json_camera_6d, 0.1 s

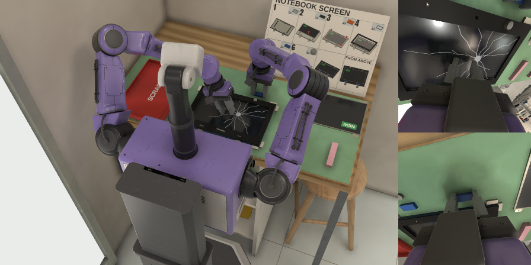R 230 -152 1648, 6 62 78, 92 27 -29, 35. L 103 -81 1587, 37 67 64, 85 5 -53, 29. Base. Camera 1228, -6 -62 -78
{"right": {"position": [0.230, -0.152, 1.648], "rotation": [0.391, -0.735, 0.554, 0.918, 0.271, -0.289], "gripper": 0.035}, "left": {"position": [0.103, -0.081, 1.587], "rotation": [0.385, -0.739, 0.552, 0.847, 0.046, -0.529], "gripper": 0.029}, "base": [0.000, 0.000, 0.000]}

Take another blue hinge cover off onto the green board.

{"right": {"position": [0.231, -0.152, 1.650], "rotation": [0.391, -0.735, 0.554, 0.918, 0.271, -0.288], "gripper": 0.051}, "left": {"position": [0.103, -0.075, 1.593], "rotation": [0.387, -0.732, 0.560, 0.847, 0.042, -0.530], "gripper": 0.030}, "base": [0.000, 0.000, 0.000]}
